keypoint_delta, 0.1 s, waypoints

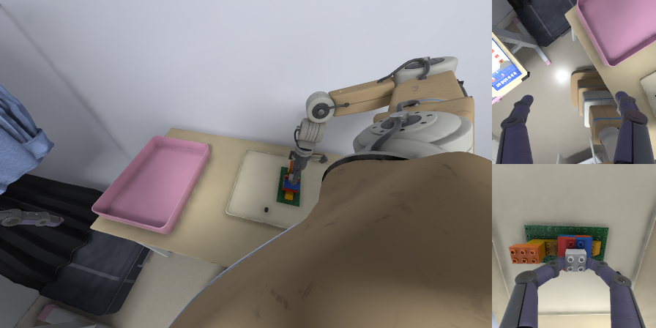R 195 558 381, -1 100 -4, -25 -4 -97, 25, tips 0 -18 145, 0 23 146. L -408 300 55, 0 100 0, 71 0 71, 126, tips 0 75 146, 0 -74 147. Base. Head -45 51. Camera 1390, 0 78 63, 100 0 0

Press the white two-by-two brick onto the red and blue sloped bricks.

R499515497497498489505500517t500528486i500457476 L500500499499500500499500500 B500500500 E502500
